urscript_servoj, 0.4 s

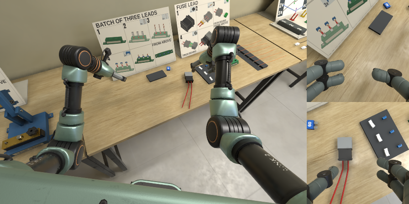R joints 45 -8 76 -6 -101 84, 684 -172 117, 35 3 -94, 15 -99 2, 63, tips 0 -41 145, 12 39 147, -12 40 147. L joints 22 13 113 28 -101 77, 581 231 130, 51 -25 -82, -43 -90 1, 40, tips 0 29 130, 12 -28 131, -12 -28 131. Torso joints 635. Base. Camera 126 9 605, 56 6 -82, 11 -99 0
servoj([0.7814, -0.1379, 1.3336, -0.0976, -1.7583, 1.4605]) # right
rq_move(127) # right
set_thumb([0.000, -0.041, 0.145]) # right
set_index([0.012, 0.039, 0.147]) # right
set_middle([-0.012, 0.040, 0.147]) # right
servoj([0.3765, 0.2312, 1.9781, 0.4868, -1.7566, 1.3488]) # left
rq_move(174) # left
set_thumb([0.000, 0.029, 0.130]) # left
set_index([0.012, -0.028, 0.131]) # left
set_middle([-0.012, -0.028, 0.131]) # left
set_torso([0.635])
set_base([0.000, 0.000, 0.0000])

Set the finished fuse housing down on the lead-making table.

halt
